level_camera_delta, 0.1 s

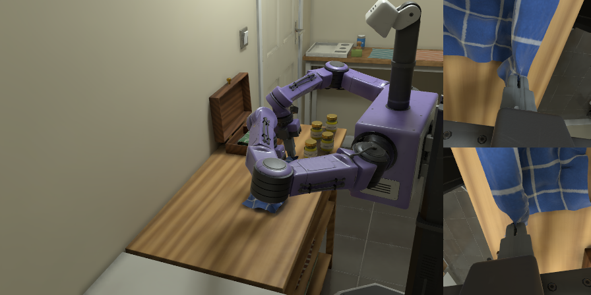R 205 733 1385, 20 98 -4, -91 20 37, 2. L 123 734 1183, 16 98 -15, 90 -21 -37, 2. Base. Camera 1642, -3 45 89, 100 7 0

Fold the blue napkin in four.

R481514506495500490498 L483514505498498488498 B500500500
